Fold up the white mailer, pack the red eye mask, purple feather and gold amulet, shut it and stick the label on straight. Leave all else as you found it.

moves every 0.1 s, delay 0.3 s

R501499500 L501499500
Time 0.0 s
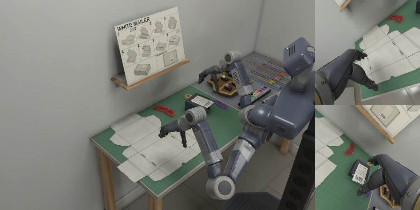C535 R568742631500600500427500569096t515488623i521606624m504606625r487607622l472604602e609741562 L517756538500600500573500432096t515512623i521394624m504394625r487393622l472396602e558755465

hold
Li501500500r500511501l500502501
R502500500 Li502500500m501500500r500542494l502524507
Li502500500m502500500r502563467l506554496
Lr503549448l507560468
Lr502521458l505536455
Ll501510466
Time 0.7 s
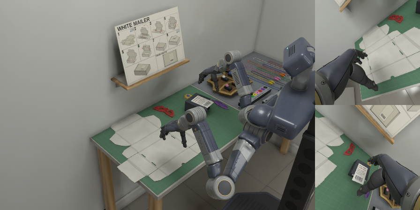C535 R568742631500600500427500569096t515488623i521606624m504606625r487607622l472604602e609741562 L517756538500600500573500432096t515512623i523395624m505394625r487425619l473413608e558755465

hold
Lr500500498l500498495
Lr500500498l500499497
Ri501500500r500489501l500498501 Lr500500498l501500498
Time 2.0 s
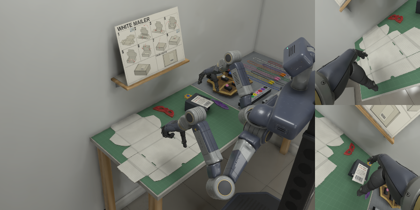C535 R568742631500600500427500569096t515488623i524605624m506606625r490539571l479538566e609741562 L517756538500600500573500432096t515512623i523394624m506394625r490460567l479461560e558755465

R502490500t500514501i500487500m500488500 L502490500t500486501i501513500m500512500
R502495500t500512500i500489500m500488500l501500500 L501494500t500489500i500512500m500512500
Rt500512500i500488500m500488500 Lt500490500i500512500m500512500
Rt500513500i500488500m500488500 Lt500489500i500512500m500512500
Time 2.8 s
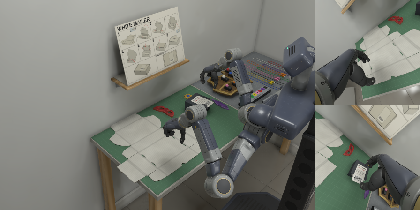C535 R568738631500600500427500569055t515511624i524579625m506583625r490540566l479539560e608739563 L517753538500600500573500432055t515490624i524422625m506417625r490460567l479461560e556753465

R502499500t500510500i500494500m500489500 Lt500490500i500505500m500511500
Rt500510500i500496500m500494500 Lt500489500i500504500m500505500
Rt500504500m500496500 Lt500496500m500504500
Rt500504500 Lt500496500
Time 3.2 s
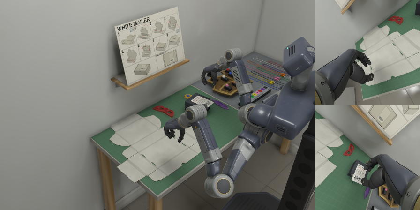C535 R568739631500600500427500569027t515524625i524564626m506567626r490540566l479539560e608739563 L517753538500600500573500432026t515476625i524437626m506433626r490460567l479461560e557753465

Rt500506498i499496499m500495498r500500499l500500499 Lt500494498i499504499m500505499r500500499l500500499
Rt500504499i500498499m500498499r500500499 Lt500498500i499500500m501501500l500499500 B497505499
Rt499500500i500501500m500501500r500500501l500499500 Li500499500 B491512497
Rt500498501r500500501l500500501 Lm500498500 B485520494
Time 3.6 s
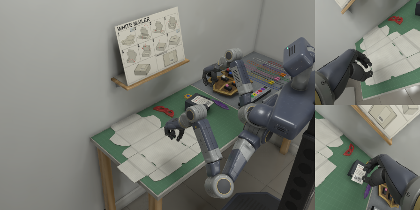C535 R568738631500600500427500569013t515532625i524560626m506560626r490540566l479539560e608739563 L517753538500600500573500432013t515468625i524440626m506440626r490460567l479461560e557753465

B480528492
Ll500501500 B475535490
B471540489
B467545488
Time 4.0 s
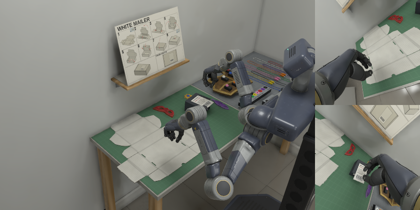C535 R568739627500600500428501569010t515534624i523559625m506559625r490540566l479539560e607739557 L517753534500600500572500431010t515466625i524441625m507441625r490460566l479460560e555753460

B465549487
B463552485
B461554485
B461554485
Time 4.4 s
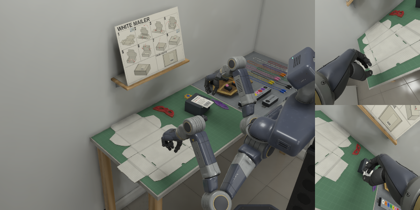C535 R568738608500600500430500572011t515534624i523560625m506560625r490540566l478539560e605739538 L513753516500600500570500428011t515466625i524440625m506440625r490460566l479461560e550753442

B461554485
B463552485
B465549486
B468545488
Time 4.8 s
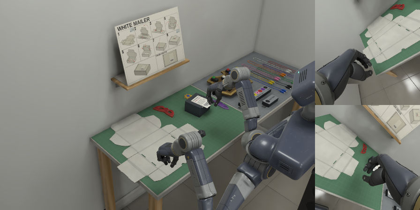C535 R567738582500600500434500575011t515534624i523560625m506560625r490540566l478539560e601739511 L508753494500600500567500425011t515466625i524440625m506440625r490460566l479461560e541753418

B471540489
B475534490
B480527492
B485520495
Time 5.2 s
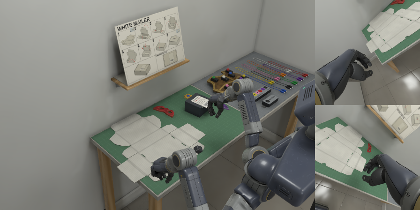C535 R565738559500600500437500578011t515534624i523560625m506560625r490540566l478539560e596739487 L502753473500600500563500423011t515466625i524440625m506440625r490460566l479461560e532753396

B491513497
hold
hold
hold
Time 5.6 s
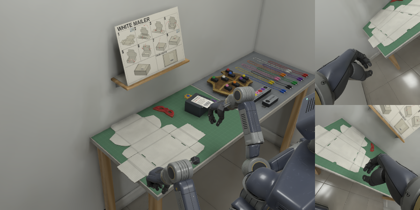C535 R564738546500600500439500579011t515534624i523560625m506560625r490540566l478539560e592739473 L499753461500600500561500421011t515466625i524440625m506440625r490460566l479461560e526753384

hold
hold
hold
hold
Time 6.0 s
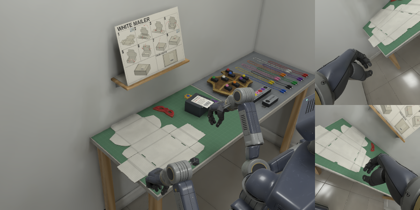C535 R564739546500600500439500579011t515534624i523560625m506560625r490540566l478539560e592739471 L499753461500600500561500421011t515466625i524440625m506440625r490460566l479461560e526753383

hold
hold
R501499501
R496495505503499501500
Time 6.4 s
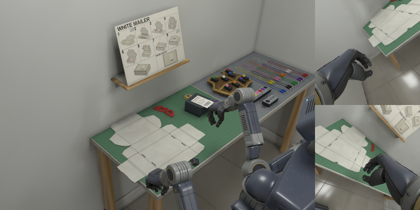C535 R563738545500600500439500579011t515534624i523560625m506560625r490540566l478539560e592739471 L498753460500600500561500421011t515466625i524440625m506440625r490460566l479461560e526753382

R489489513507498504500e498504511
R481483522511497506500e497508520
R473479529514495507500e497510528
R467476533517494508500e498512534
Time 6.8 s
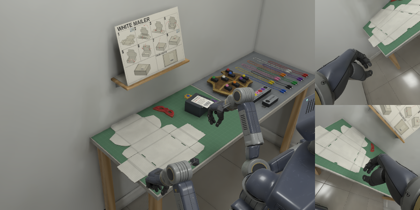C535 R562738546500600502438499579011t515534624i523560625m506560625r490540566l478539560e592739472 L498753460500600500561500421011t515466625i524440625m506440625r490460566l479461560e526753382

R461475535519493509500e500514540
R457478536519491509500e504517545
R456486536518489508500e508518549
R457499536515488507500e513519551
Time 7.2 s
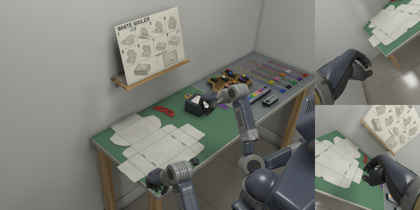C535 R550729559490597522434477572011t515534624i523560625m506560625r490540566l478539560e591742483 L498753460500600500561500421011t515466625i524440625m506440625r490460566l479461560e526753382

R460513536510489507500e518520550
R467526538506490507500e522519549
R476538539502491506500e526518546
R487546540498494505500e529517542
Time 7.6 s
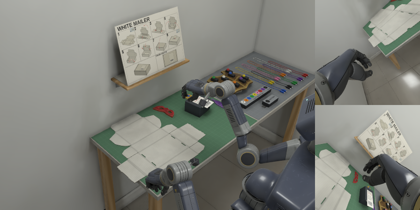C535 R530723576476587544428454552011t515534624i523560625m506560625r490540566l478539560e594749505 L498753460500600500561500421011t515466625i524440625m506440625r490460566l479461560e526753382

R497551541495497505500e530515537
R505552540493499506500e529514530
R512548536492501505500e527511524
R515541531493502504500e523509519
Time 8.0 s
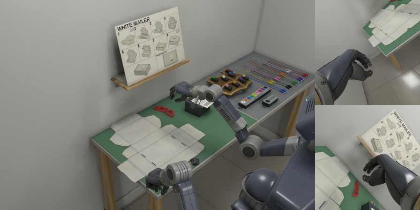C535 R518738593465583543426447541011t515534624i523560625m506560625r490540566l478539560e605756524 L498753460500600500561500421011t515466625i524440625m506440625r490460566l479461560e526753382

R514531524494503504500e517506513
R511521515496503503500e511504508
R507509507
hold
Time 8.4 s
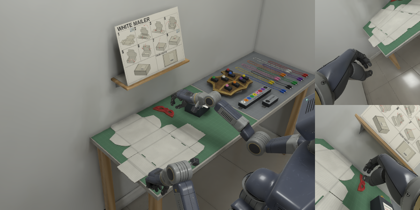C535 R522759609459585534430447548011t515534624i523560625m506560625r490540566l478539560e617761535 L498753460500600500561500421011t515466625i524440625m506440625r490460566l479461560e526753382

hold
hold
R501499500
L501499500
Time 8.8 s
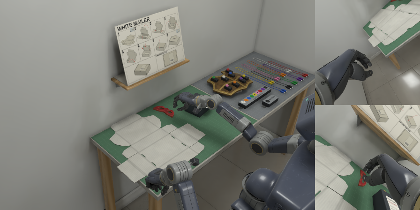C535 R525765613458585533433447551011t515534624i523560625m506560625r490540566l478539560e620763537 L498753460500600500561500421011t515466625i524440625m506440625r490460566l479461560e526753382

L497497504502500501500
L491493511504501502500
L483489519507501503500e490503515
L475485526509501505500e487506522
L469483533511502506500e486507527
L465481539513502507500e486508532
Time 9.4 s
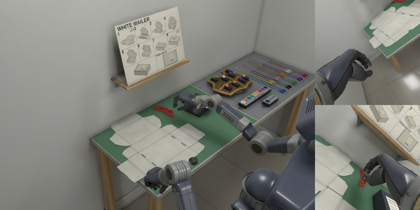C535 R525765613458585533433447551011t515534624i523560625m506560625r490540566l478539560e620763537 L496752463499600503561503421011t515466625i524440625m506440625r490460566l479461560e525753384

L462481544514501507500e486509537
L459484548515501508500e488511542
L459488551514500508500e490511546
L461494553512499507500e494511549
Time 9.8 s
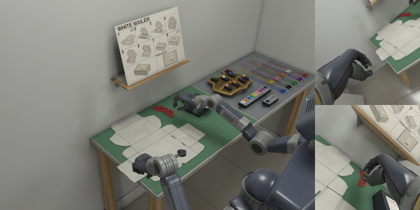C535 R525765614458585533433447551011t515534624i523560625m506560625r490540566l478539560e620763537 L482745478492598519558521421011t515466625i524440625m506440625r490460566l479461560e519756396

L464502555510499507500e498510550
L469511555508499506500e502511549
L476518555506499506500e506511547
L483524553504500506500e510510544
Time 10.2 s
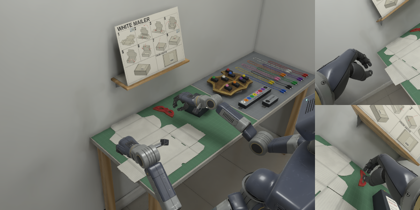C535 R525765614458585533433447551011t515534624i523560625m506560625r490540566l478539560e620763537 L464740501483591539554541427011t515466625i524440625m506440625r490460566l479461560e515759415

L491529550502500505500e512509540
L497531546500500504500e513508536
L502531540499500504500e513507531
L505527532498501504500e512506524
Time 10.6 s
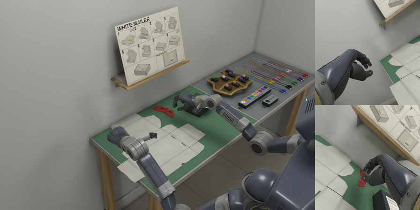C535 R525765614458585533433447551011t515534624i523560625m506560625r490540566l478539560e620763537 L452747526477585546551551431011t515466625i524440625m506440625r490460566l479461560e517763436

L506522524e510504518
L505515516499500502500e507502512
L504507508e504501507
hold
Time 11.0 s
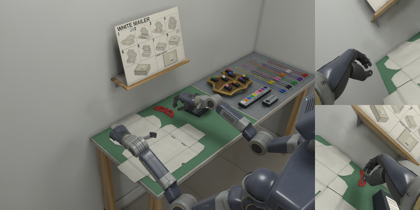C535 R525765614458585533433447551011t515534624i523560625m506560625r490540566l478539560e620763537 L452761544473585545547553429011t515466625i524440625m506440625r490460566l479461560e522766449

hold
hold
hold
hold
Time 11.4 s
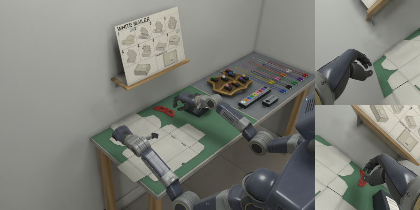C535 R525765614458585533433447551011t515534624i523560625m506560625r490540566l478539560e620763537 L453765549471585544546553429011t515466625i524440625m506440625r490460566l479461560e525767452

R501520500499500500500 L501519500500501500500
R502540500 L500540501
R502546501 L500546501500501500500
R501540501 L501540501
R502534499 L502534500
R502528498 L502528499
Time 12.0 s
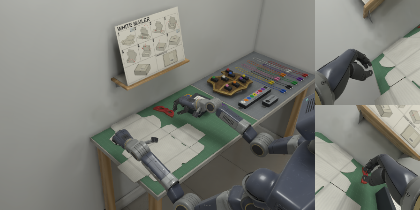C535 R525774614458585532432447552011t515534624i523560625m506560625r490540566l478539560e621766536 L453774549472585545546553428011t515466625i524440625m506440625r490460566l479461560e526770451

R501522497 L503521499500500501500
R502516495 L506516498
R510508486 L515508491
R519504477 L525503483
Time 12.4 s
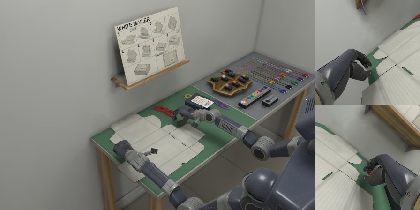C535 R525790614458585532433447552011t515534624i523560625m506560625r490540566l478539560e623769534 L453790549472585545545553428011t515466625i524440625m506440625r490460566l479461560e530774450

R524502475 L528501479t500504501
R526501476t500495501 L527501478t500505501
R526501478t500494501 L526501478t500506501
R524501480 L525501479t500506501
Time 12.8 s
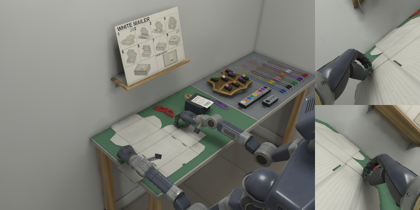C535 R529794608458585532433447552007t515538623i523560625m506560625r490540566l478539560e627776529 L459794545471584545545554428006t515462624i524440625m506440625r490460566l479461560e535780446

R524502480t500494502 L524501480t500507501
R524502480t500494502 L523502480t500507502
R524502480t500493502 L523502479
R524502480t500492502 L524502479t501507502
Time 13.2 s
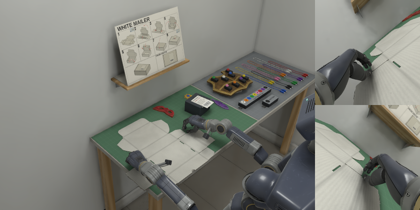C535 R539794599458585532433447551008t515537623i523560625m506560625r490540566l478539560e636786521 L470794536471584545545554428008t515463623i524440625m506440625r490460566l479461560e545789439

R523502480 L524502479t501508502
R521502481t500492502 L521502480t501509502
R514502487t500492502 L513502487t500509502
Rt500491502 Lt500509502
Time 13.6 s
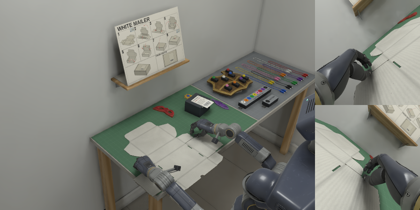C535 R549794590457584532433447551009t515536624i523560625m506560625r490540566l478539560e643792513 L480794527471584545545554429008t515463624i524440625m506440625r490460566l479461560e554794433

Lt500509502
hold
R501501499 L500500500t499510502
R501486497t499492501 L497488501500500499500
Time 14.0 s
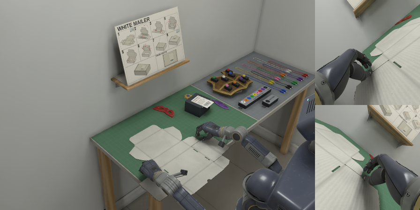C535 R554793584457584532433446551010t515535624i523560625m506560625r490540566l478539560e648795508 L485794521471584545545554429009t516464624i524440625m506440625r490460566l479461560e561796430

R501472493500498500500 L493475501500500498500
R502474478500495500500t500500499 L489472503503500494500t500499500
R504486462500492499500t500505499 L487478506505499489500t500494499e472488507
R504494453500490499500t501506499 L485485510508498483500t500493498
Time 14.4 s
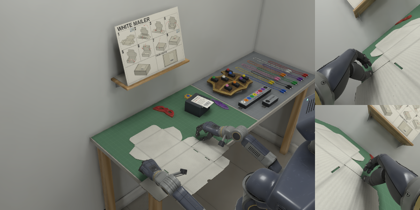C535 R554791584458585532433447552015t515530625i523560625m506560625r490540566l478539560e647795509 L484792522472585545545553428015t515471626i524440625m506440625r490460566l479461560e559796431

R503498451499490499500 L482491513510497479500
R503499451499490499500t500502500 L482495515511497477500
R503499451500490500500 L483497514511498478500
R504499451500489500500 L485499513511498479500
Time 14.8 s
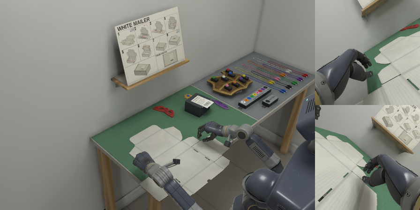C535 R555784569455585527427448544013t515532625i523560625m506560625r490540566l478539560e650796506 L479782525485585551555550433013t515468625i524440625m506440625r490460566l479461560e548791434

R504499450499489499500 L485499512511497478500
R504499450499490499500 L484499513511497478500
R503499453499490499500 L484500514510497478500
R503503460499491499500 L486504514510497479500
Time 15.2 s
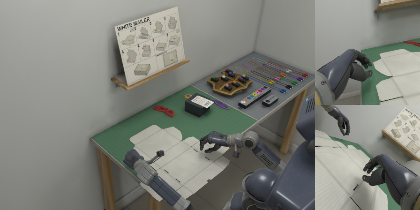C535 R556784547452586520421448532011t515534625i523560625m506560625r490540566l478539560e656798498 L472781532512576564572537442011t515466624i524440625m506440625r490460566l479461560e539785440

R502509469500493500500 L489508514509498481500
R502518481500496500500 L494515511506498487500
R502524491 L499520508504499493500
R501520496 L502516504502499497500
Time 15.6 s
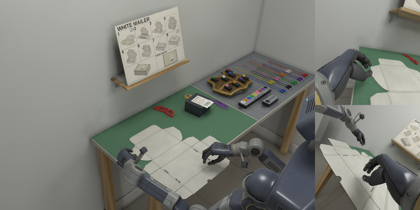C535 R556784527452587512416450521011t515534625i523560625m506560625r490540566l478539560e661799493 L466781539532557575584518450011t515466624i524440625m506440625r490460566l479461560e533779446

R501513499 L502508501
R501510500 L502505500
R501510500 L502505500
R501510500 L502505500
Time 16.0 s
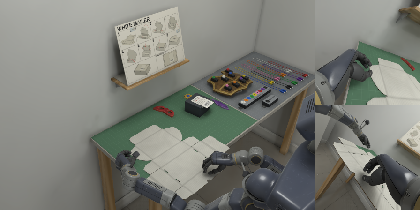C535 R557793521451587510415450518011t515534625i523560625m506560625r490540566l478539560e667799488 L464788543539547579587509452011t515466624i524440625m506440625r490460566l479461560e533777449

R501508501 L503504502
R501505501 L509502508500503500500
Rt500498500 L516500515500505500500
L520498518500505500500
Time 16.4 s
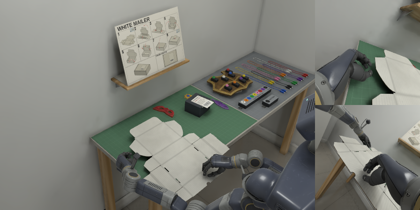C535 R557797521451587510415450518010t515535624i523560625m506560625r490540566l478539560e669799487 L465791543538547580587509452011t515466624i524440625m506440625r490460566l479461560e534778449

L520499518500505500500
L512499510
Rt500497501
L501499499
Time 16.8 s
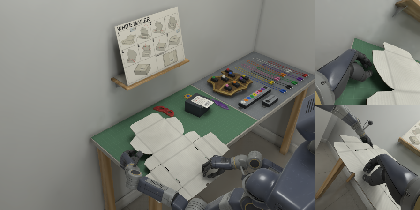C535 R557799521451587510415450518010t515535624i523560625m506560625r490540566l478539560e669799486 L471791549543547577584509447011t515466624i524440625m506440625r490460566l479461560e534778451

hold
hold
R501497499
R501495499
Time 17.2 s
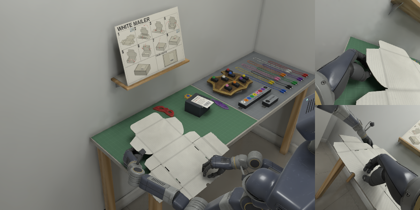C535 R557799521451587510415450518011t515534624i523560625m506560625r490540566l478539560e669799486 L474791551545547576583509445011t515466624i524440625m506440625r490460566l479461560e535778452

R501493499
R501492499t500501500 L501499500
R501486499
R500479500
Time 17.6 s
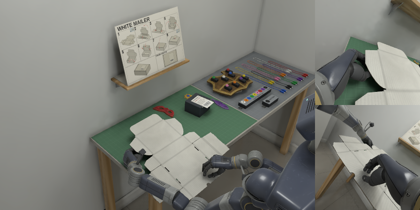C535 R557798521451587510415450518012t515533625i523560625m506560625r490540566l478539560e669799486 L474791551545547576583509445011t515466624i524440625m506440625r490460566l479461560e535778452

R495479502501502503500
R488481505501505506500
R479486510502508510500
R472491513504511514500
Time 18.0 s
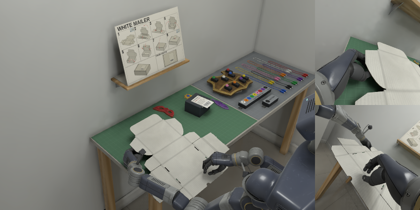C535 R557792521451587510415450518011t515534625i523560625m506560625r490540566l478539560e667799489 L474791552545547576583509445011t515466624i524440625m506440625r490460566l479461560e535778453

R472499515505509515500
R475504518505505514500
R480509519504503511500
R485511517503501509500
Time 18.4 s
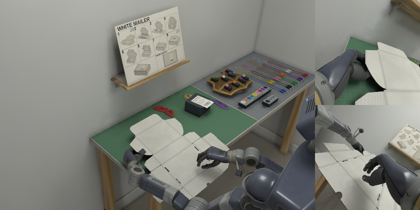C535 R547785526441579520426438525011t515534625i523560625m506560625r490540566l478539560e663799492 L474791552545547576583509445011t515466624i524440625m506440625r490460566l479461560e535778453

R492513510502500506500
R498515504
R501516501
R501518500
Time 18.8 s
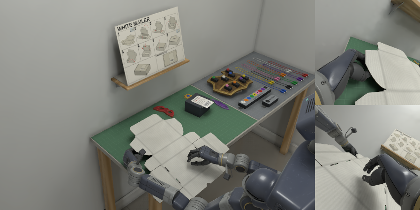C535 R537788534430566527438425524011t515534625i523560625m506560625r490540566l478539560e660799494 L474792552545547576583509445011t515466624i524440625m506440625r490460566l479461560e535778452

R500520500
R500522500t499490502 Lt501498500i500502500m500501500
R500519501t499485504 Lt501494499i499504499m500503499r500499498l500499498
Rt499478506 Lt501496499i500503499r500500497l501500497
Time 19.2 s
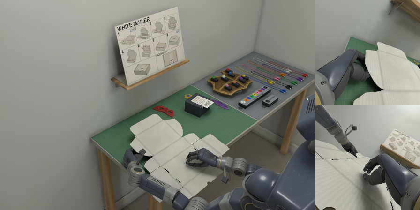C535 R537794535428563528441423523003t516542622i523560625m506560625r490540566l478539560e661799493 L474791551545547576583509445011t515466624i524440625m506440625r490460566l479461560e535778452

Rt499473508 Li500501499r500500497l501500497
Rt499470508 Lr500500497l501500498
R499514501t499467508 Lr500499498l500499498
Rt499463508 L501499501
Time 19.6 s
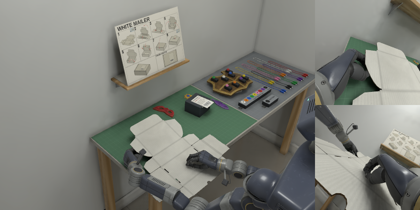C535 R537796535427562528442422523000t516551618i524560625m506560625r490540566l478539560e662799492 L474791551545547576583509445005t514463623i523443625m506443624r490460564l479461558e535777453

Rt499461508 L507498506503502499500
Rt499458508 L514497513506503497500
Rt499457507 L518493517506504496500m500499500
Rt500457505 L519488516506504497500
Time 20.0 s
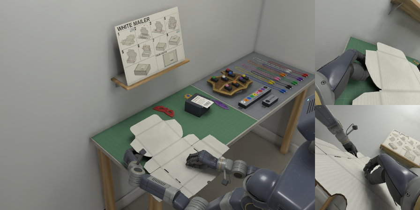C535 R537796535427562528442422523000t516548619i524560625m506560625r490540566l478539560e662799492 L474791551545547576583509445004t514462623i523443624m506443624r490459561l479460555e535778453

Rt502456504 L521485511505505497500t501502501
L524487506503506497500
Rt504457504 L528493500499508496500t501502501i500501500
L532501495496510495500t502504501
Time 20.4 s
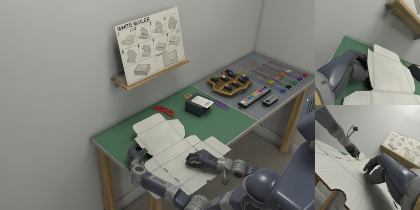C535 R536795535427562528443421523001t514544622i524560625m506560625r490540566l478539560e661799493 L480788557550537578581511442003t514461623i523442624m506442624r490459561l479460555e537777455

Rt506458503 L533505492494512496500t502507502e501506490
Rt507458503 L533506490492514497500t503513504i500498501m500498501r500501505l500501505
L531506486489516498500t503515505
Rt508458503 L529505482487517499500t502516505m500499501
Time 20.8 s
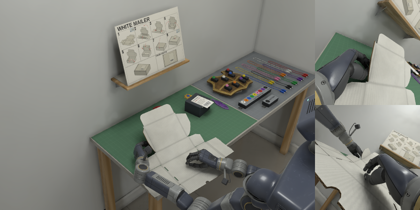C535 R536794535426561529443421522004t513541623i524560625m506560625r490540566l478539560e662799492 L490784556560534572575506434000t513455621i523442625m506442624r490459561l479460555e539780454

L529506480489516501500t499516503
Rt508457503 L523501477493512502500t498511501
L521501476496510504500
Rt507457504 L519504477498510506500
